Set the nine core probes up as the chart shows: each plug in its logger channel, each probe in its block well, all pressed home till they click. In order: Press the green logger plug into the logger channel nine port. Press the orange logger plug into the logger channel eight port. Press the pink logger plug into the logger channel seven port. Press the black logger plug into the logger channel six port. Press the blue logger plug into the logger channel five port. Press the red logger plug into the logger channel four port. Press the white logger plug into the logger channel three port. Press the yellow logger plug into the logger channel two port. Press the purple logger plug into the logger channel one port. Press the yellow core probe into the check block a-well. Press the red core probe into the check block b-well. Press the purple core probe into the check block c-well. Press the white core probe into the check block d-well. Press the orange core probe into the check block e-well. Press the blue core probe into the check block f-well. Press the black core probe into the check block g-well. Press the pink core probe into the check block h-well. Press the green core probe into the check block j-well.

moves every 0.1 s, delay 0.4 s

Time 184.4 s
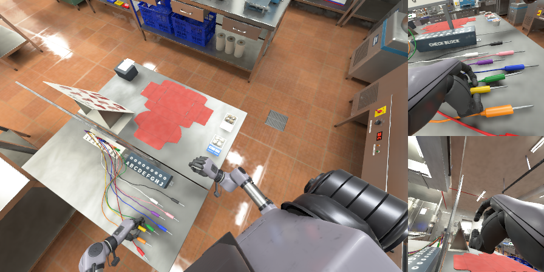C569 R486672275407529524483411542008t515530608i522563609m505543574r489540566l473538560e585643206 L420716199541590486479494402008t515470608i522438610m505457574r489460566l473463560e441631133 E466569

Lt503481490i499518488m500500497r500500497
Lt503481490i499518488m500500497l500500497
Lt503485493i499513492m500500497r500500497
L499498500t503489496i499510495m500500497r500500497l500500498
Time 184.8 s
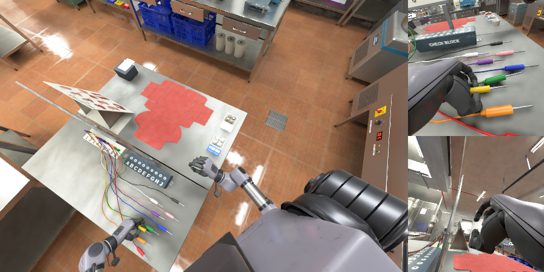C569 R486672275407529524483411542008t515530608i522563609m505543574r489540566l473538560e585643206 L419716199540590486479494402003t515467608i522443610m505457574r489460566l473463559e441631133 E466569

L499495501m500500497l500500498
L497489504m500500497r500500497l500500498
L495483507
L492476515501500501500t503488495i499511494m500500497r500499497l500499498
